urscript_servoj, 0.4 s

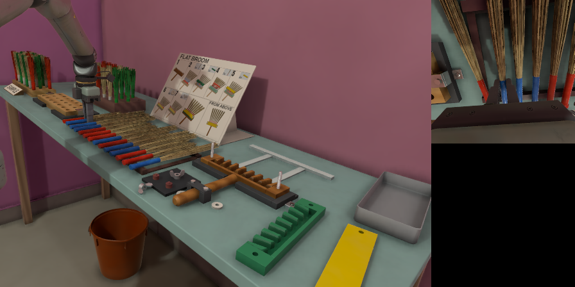R joints -65 55 19 73 -19 55 49, 203 619 32, 0 0 -100, 61 -79 0, 12. Torso joints 534. Camera 513 -521 373, 13 93 -34, 99 -11 8
servoj([-1.1284, 0.9592, 0.3236, 1.2748, -0.3289, 0.9597, 0.8544])
rq_move(226)
set_torso([0.534])

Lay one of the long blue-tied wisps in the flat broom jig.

servoj([-1.0808, 0.8380, 0.3493, 1.2844, -0.2998, 1.0682, 0.7910])
rq_move(255)
